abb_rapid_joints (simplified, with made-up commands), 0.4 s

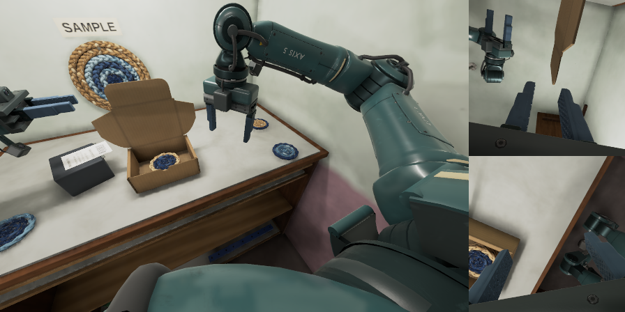R joints 102 45 -78 108 -78 104 -63, 426 -180 172, 6 3 -100, -79 -61 -6, 89. L joints 100 40 -109 55 15 76 81, 594 152 243, 0 -100 -1, 100 0 5, 30. Torso joints 239. Base. Camera 105 -37 395, 67 -33 -66, -44 -90 0
T_ROB_R: MoveAbsJ [101.9,45.4,-77.6,107.5,-77.9,104.2,-62.8], v10, fine, tool0;
T_ROB_R: g_MoveTo 88.6;
T_ROB_L: MoveAbsJ [100.0,39.6,-109.2,55.3,14.7,76.2,81.0], v10, fine, tool0;
T_ROB_L: g_MoveTo 29.8;
Set_torso [239.5];
Set_base [0.0,0.0,0.0];

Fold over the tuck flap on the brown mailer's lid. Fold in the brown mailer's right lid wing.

T_ROB_R: MoveAbsJ [102.1,34.4,-77.8,83.9,-75.2,101.3,-60.2], v300, fine, tool0;
T_ROB_R: g_MoveTo 78.6;
T_ROB_L: MoveAbsJ [99.6,32.3,-110.7,49.1,17.5,75.2,83.9], v150, fine, tool0;
